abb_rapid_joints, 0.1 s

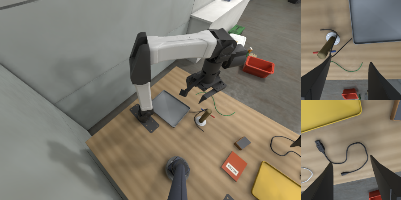R joints 1 20 80 75 90 0, 399 -295 122, 8 0 -100, -1 100 0, 75. L joints 34 -4 92 83 91 21, 252 154 186, 13 -7 -99, 23 97 -4, 75. Camera -113 52 633, 37 41 -83, 74 -67 0
T_ROB_R: MoveAbsJ [0.7,20.4,79.5,75.5,89.9,0.2], vmax, fine, tool0;
T_ROB_R: g_MoveTo 75.0;
T_ROB_L: MoveAbsJ [34.0,-3.8,92.4,83.0,90.7,20.7], vmax, fine, tool0;
T_ROB_L: g_MoveTo 75.0;

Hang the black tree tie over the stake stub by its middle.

Stop;
